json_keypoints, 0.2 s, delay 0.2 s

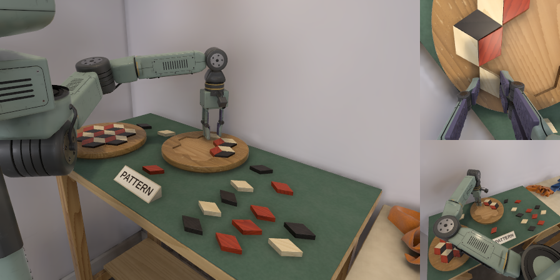R 782 10 904, 0 0 -100, -85 53 0, 34. Base. Camera 21 -563 1270, 73 56 -38, 62 -79 3
{"arm": {"points": [782.1, 10.1, 1024.5, 804.9, -3.9, 904.5, 759.3, 24.2, 904.5]}, "base": [0.0, 0.0, 0.000]}

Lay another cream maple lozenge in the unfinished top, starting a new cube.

{"arm": {"points": [782.9, 10.1, 1027.0, 811.7, -7.8, 906.8, 753.3, 28.3, 907.1]}, "base": [-0.2, -0.2, 0.000]}
